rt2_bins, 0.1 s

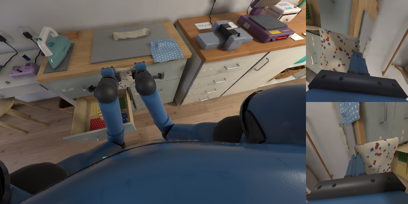R 536 -42 934, 91 0 -41, -41 0 -91, 3. L 536 103 934, 91 0 -41, 41 0 91, 3. Base. Camera 94 -15 1334, 47 -11 -88, -23 -97 0

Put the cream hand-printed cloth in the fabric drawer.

0 128 128 128 128 128 128 255 128 128 128 128 128 128 255 128 128 128
